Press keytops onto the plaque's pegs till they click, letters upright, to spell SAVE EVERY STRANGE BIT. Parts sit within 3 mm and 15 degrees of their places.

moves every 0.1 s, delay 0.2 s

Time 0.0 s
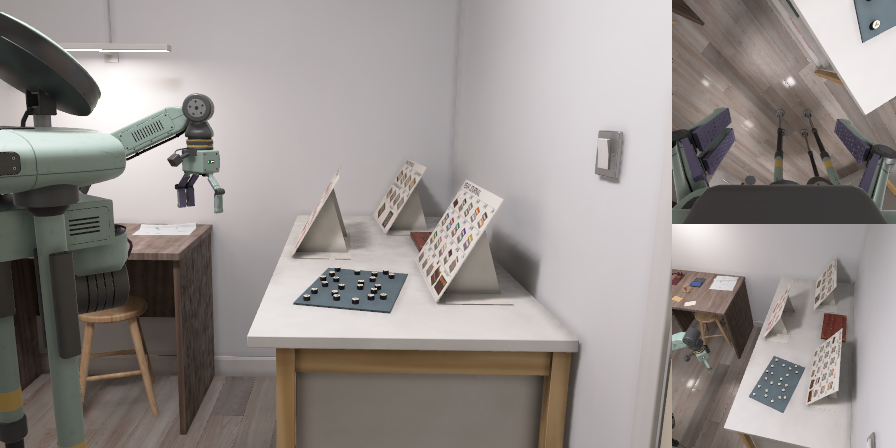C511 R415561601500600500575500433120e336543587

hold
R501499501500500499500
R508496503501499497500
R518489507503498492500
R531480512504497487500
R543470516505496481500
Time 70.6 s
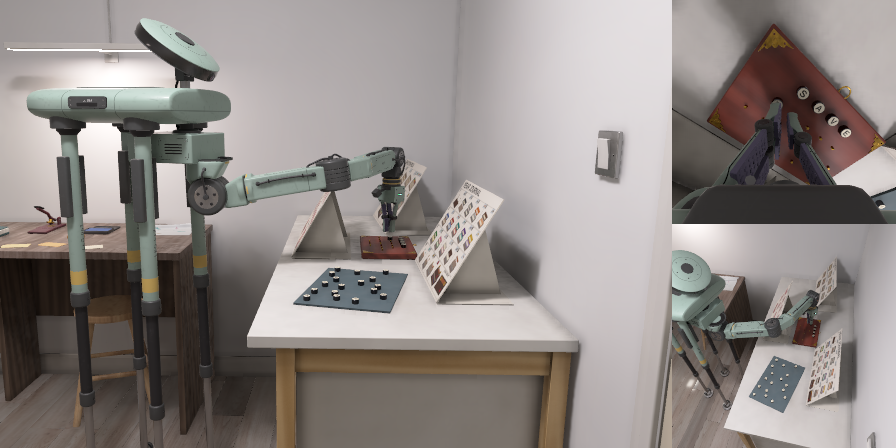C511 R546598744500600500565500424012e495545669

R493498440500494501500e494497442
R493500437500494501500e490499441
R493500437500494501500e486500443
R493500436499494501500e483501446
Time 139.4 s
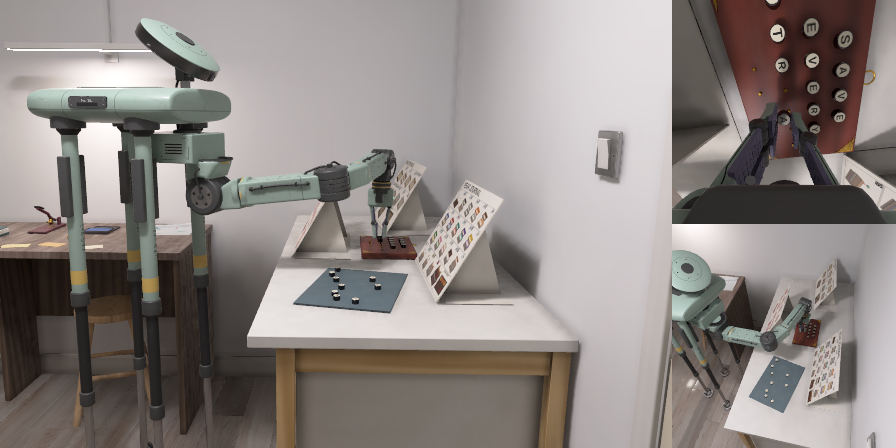C511 R536601732499600499600501490016e495551654

hold
hold
hold
hold
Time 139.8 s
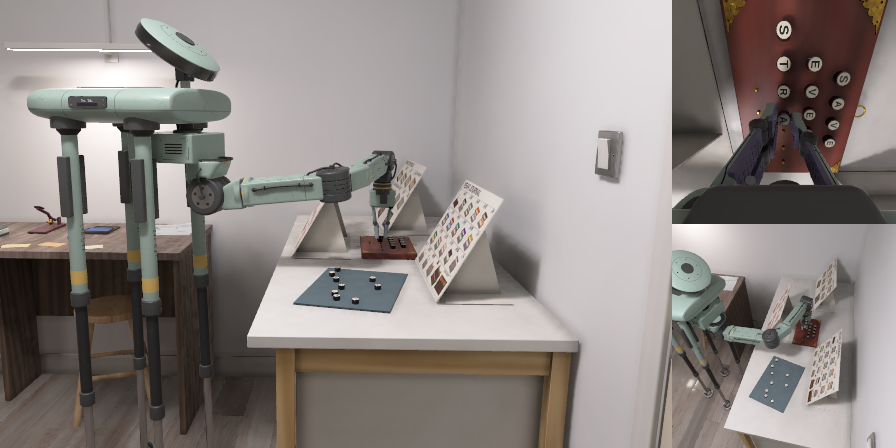C511 R537602735500600500600500498016e496551656

hold
R500504499500499500500
R499508499
R499510499
R500509499e500502498
R500506500e500498500
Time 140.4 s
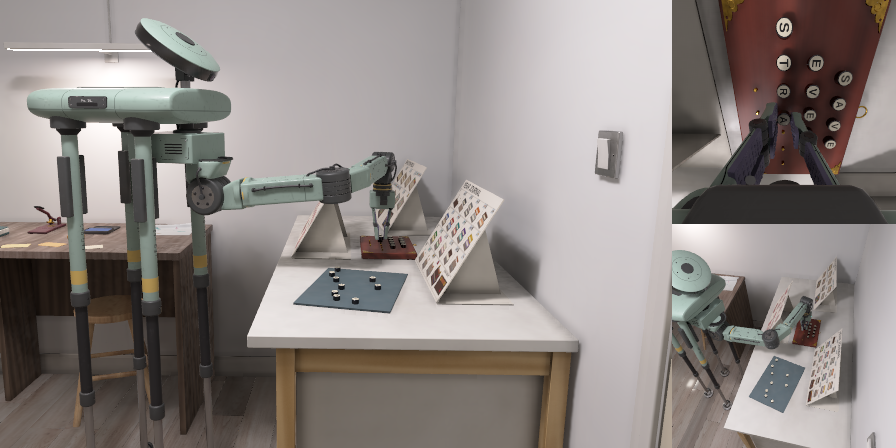C511 R537604735500600500600500498016e496553655

R500504500500500500510e500499500
R500501500500500500505
R500499500
R500494500
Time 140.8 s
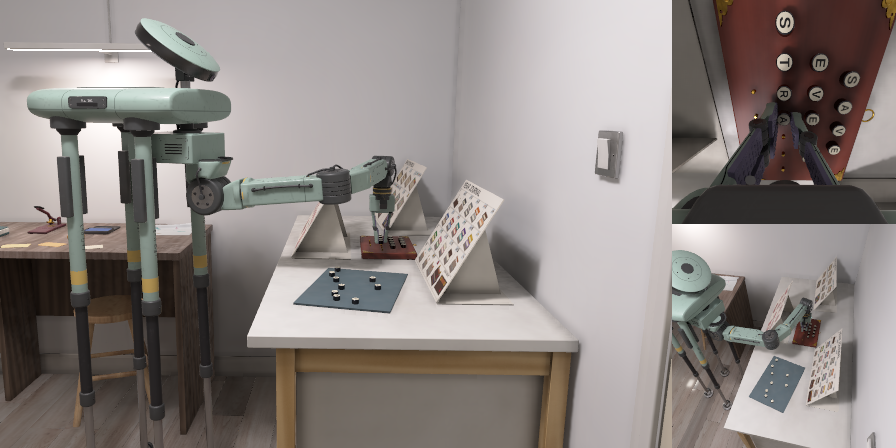C511 R537606735500600500600500498019e496553655

R500490500500500500487
R500492500
R500496500
R500500500
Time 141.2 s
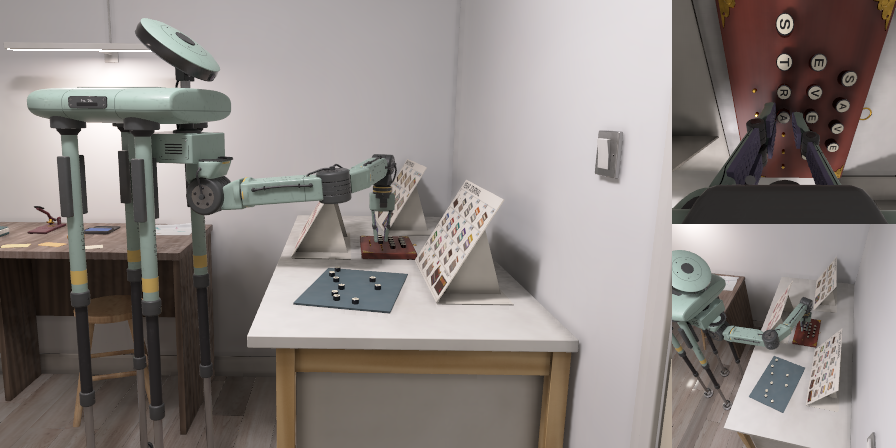C511 R537603735500600500600500498011e496551655

R500501500
R500503500
R500505500
R500512500
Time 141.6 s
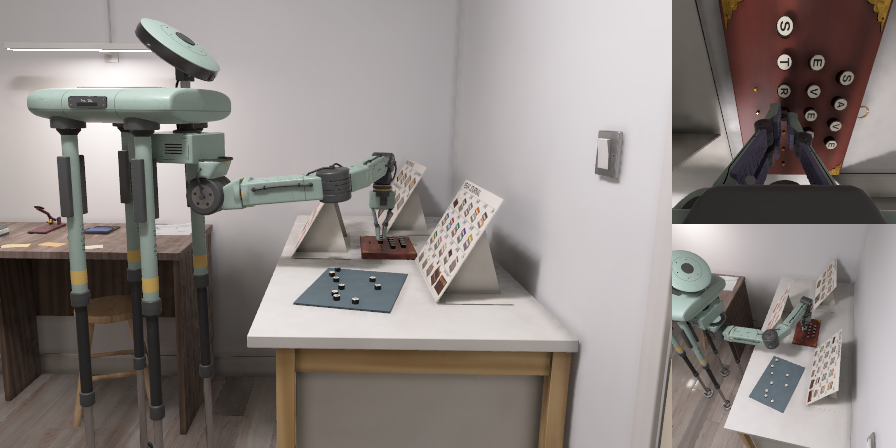C511 R537604735500600500600500498007e496552655

R500518500
R500519500
hold
hold
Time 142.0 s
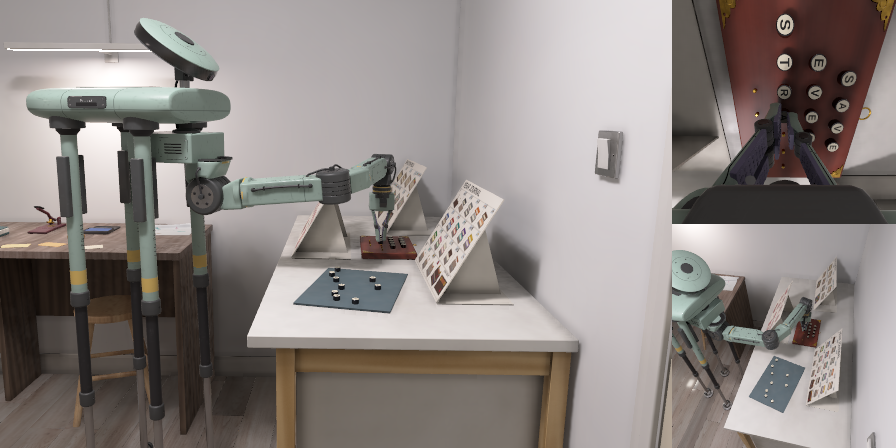C511 R537605735501600501600499498007e496553655

R500504500
R500490498e500491502
R499483491499502501500
R498479481500504500517
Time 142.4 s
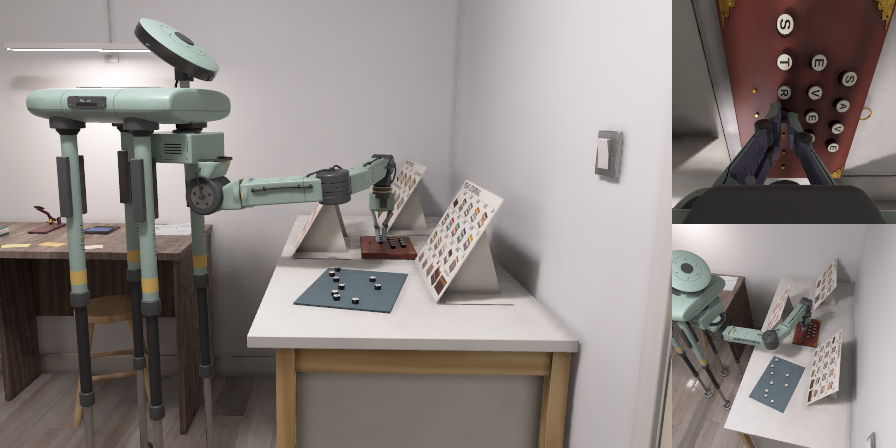C511 R537604735500600500600500498007e496552655

R497487466500508500500
R497492453500511500500e490496456
R496496442500514500500e485497447
R495497435500515500500e480498443
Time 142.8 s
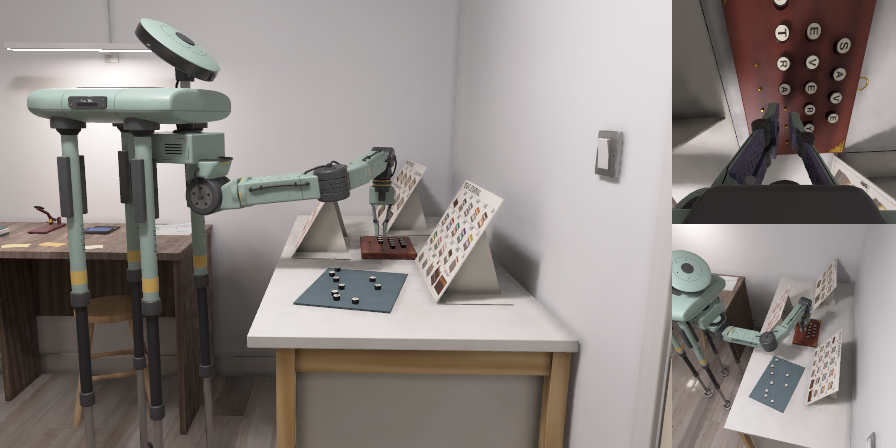C511 R535598722500600500599500488020e493549643

R494500435500515501500e477501446
R494501434500515501500e474500449
R494500433500516501500e471501451
R495499433499516501500e469502455
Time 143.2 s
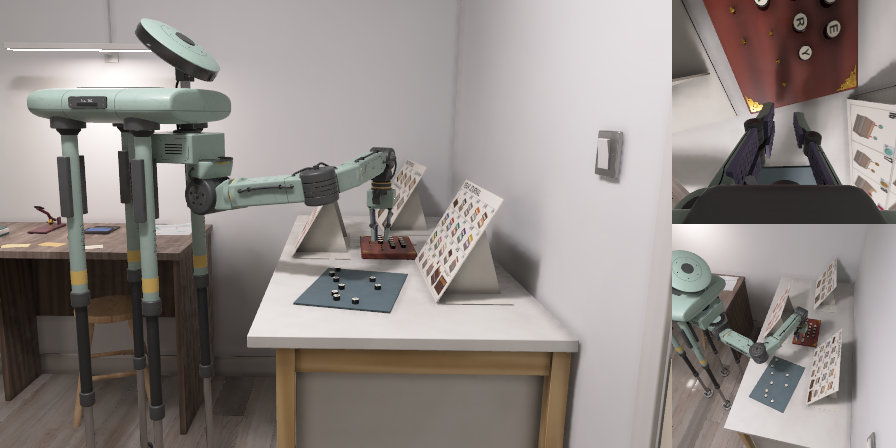C511 R533597695500600500594500466024e483549620

R495500433499516501500e467503458
R495501435500515500500e466503462
R495500433500515500500e463501464
R494501433499515500500e464501469
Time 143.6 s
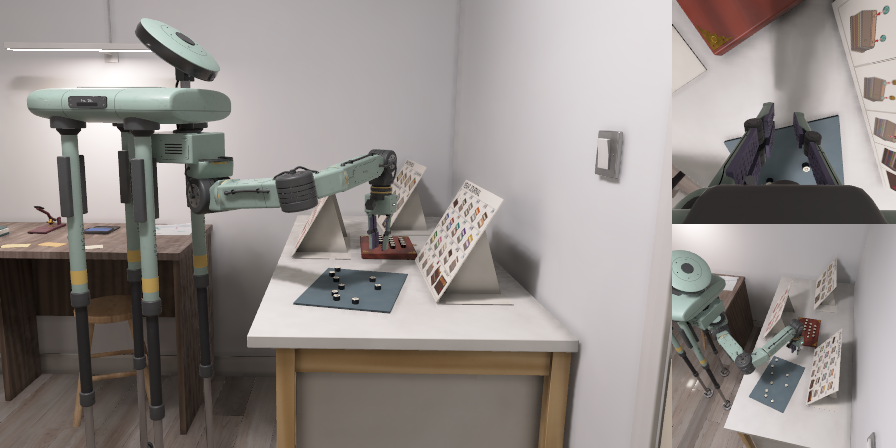C511 R530597667500600500584500446024e469550602

R494503433499516501500e464503472
R494507434500516501500e463505474
R495512437500515500500e467506479
R495515443499513500500
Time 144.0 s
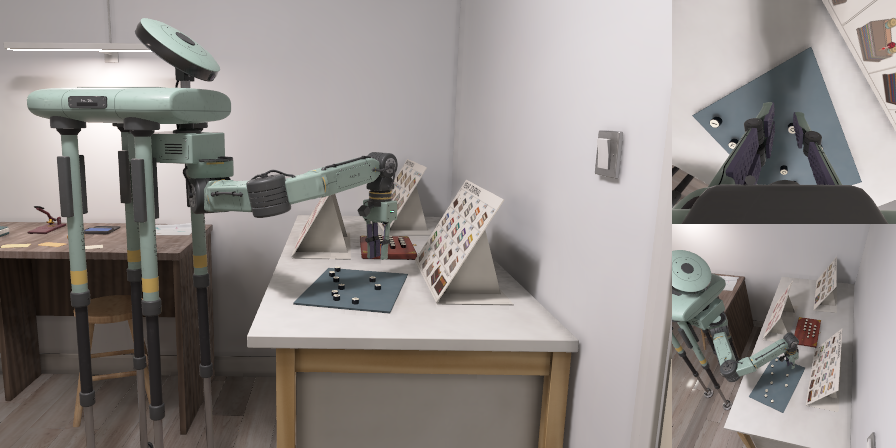C511 R527598639500600501570501428024e453551589

R496514455499511500500
R498512467499508500500
R499509481499504500500
R500505491499502500500
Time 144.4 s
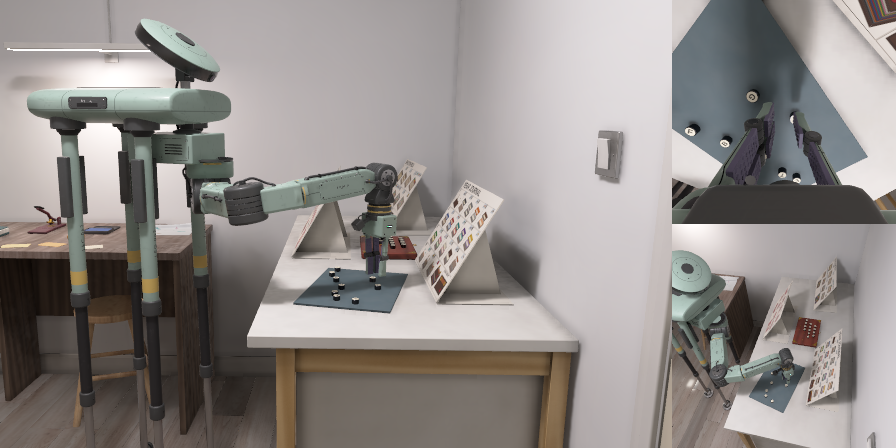C511 R525604619500600500557500418024e443555584

R500501497500501500500
hold
hold
hold
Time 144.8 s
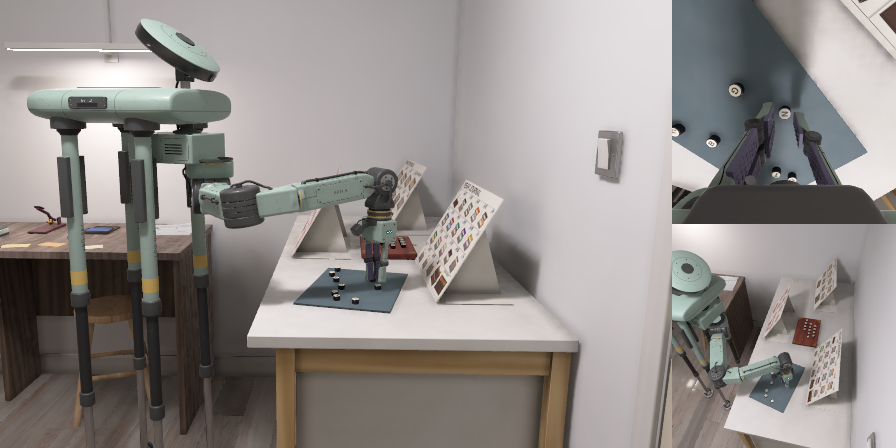C511 R525605617500600500556500417024e442556583

hold
R500506500
R501511499
R501513499e498502499
R500511500500500500489e498502499
R500506500
